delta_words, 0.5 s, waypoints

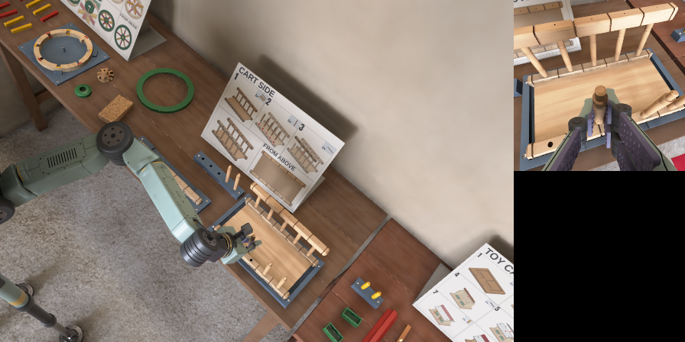R 174 1107 427, 61 71 35, 50 0 -86, 10. Base. Camera 1213, 15 85 51, 99 -17 0

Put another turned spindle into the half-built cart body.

R right 16 down 23 near 23 cw 1 tipright 1 close 10
